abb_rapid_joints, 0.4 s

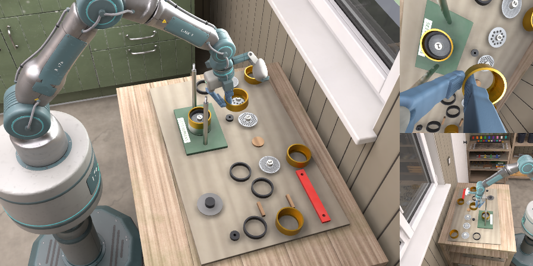R joints -14 34 95 0 43 88, 626 147 166, 13 3 -99, 95 28 13, 6. Torso joints 200. Base. Camera 492 -837 1182, 3 64 -77, 100 -4 0
MoveAbsJ [-13.9,34.2,94.8,-0.4,43.2,88.1], vmax, fine, tool0;
g_MoveTo 5.9;
Set_torso [200.0];
Set_base [0.0,0.0,0.0];

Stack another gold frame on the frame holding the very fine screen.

MoveAbsJ [-17.4,23.4,112.9,-0.2,36.0,90.7], vmax, fine, tool0;
g_MoveTo 0.3;
